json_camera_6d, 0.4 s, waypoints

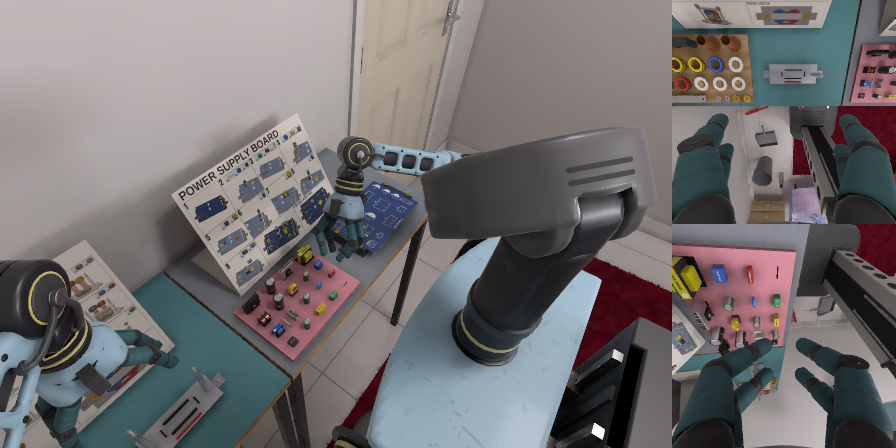R 1 61 834, -18 95 25, 85 27 -46, 24, tips 19 -20 131, 19 20 131, -19 20 131, -19 -20 131. L -278 213 472, -2 68 73, 61 -57 55, 112, tips 19 66 131, 19 -66 131, -19 -66 131, -19 66 131. Base. Camera 814, 2 -68 -73
{"right": {"position": [0.001, 0.061, 0.834], "rotation": [0.503, -0.127, 0.855, 0.846, 0.274, -0.458], "gripper": 0.024, "thumb": [0.019, -0.020, 0.131], "index": [0.019, 0.020, 0.131], "middle": [-0.019, 0.020, 0.131], "ring": [-0.019, -0.020, 0.131]}, "left": {"position": [-0.278, 0.213, 0.472], "rotation": [-0.791, -0.457, 0.407, 0.611, -0.572, 0.547], "gripper": 0.112, "thumb": [0.019, 0.066, 0.131], "index": [0.019, -0.066, 0.131], "middle": [-0.019, -0.066, 0.131], "ring": [-0.019, 0.066, 0.131]}, "base": [0.000, 0.000, 0.000]}

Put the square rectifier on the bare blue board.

{"right": {"position": [-0.035, 0.147, 0.814], "rotation": [-0.264, -0.318, 0.911, 0.957, -0.205, 0.205], "gripper": 0.024, "thumb": [0.019, -0.020, 0.131], "index": [0.019, 0.020, 0.131], "middle": [-0.019, 0.020, 0.131], "ring": [-0.019, -0.020, 0.131]}, "left": {"position": [-0.278, 0.214, 0.471], "rotation": [-0.791, -0.456, 0.407, 0.611, -0.574, 0.545], "gripper": 0.112, "thumb": [0.019, 0.066, 0.131], "index": [0.019, -0.066, 0.131], "middle": [-0.019, -0.066, 0.131], "ring": [-0.019, 0.066, 0.131]}, "base": [0.000, 0.000, 0.000]}
